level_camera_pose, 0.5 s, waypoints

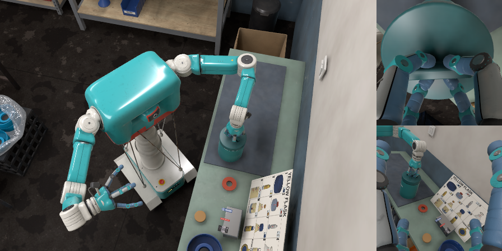R -233 1158 385, 84 10 54, 46 41 -79, 126, tips 0 -73 123, 72 0 123, 0 72 123, -72 0 123. L 193 1531 766, 0 100 -1, 100 0 -8, 21, tips 0 16 121, 15 0 123, 0 -18 122, -16 0 122. Base. Camera 2495, -2 88 47, 100 2 0
R442789346584510554546541421126t500500500i500500500m500500500r500500500 L548883441500600499600500492021t500500500i500500500m500500500r500500500 B500500500

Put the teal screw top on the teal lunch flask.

L548884441500600500539500408006t500478485i465498473m501536472r532498476
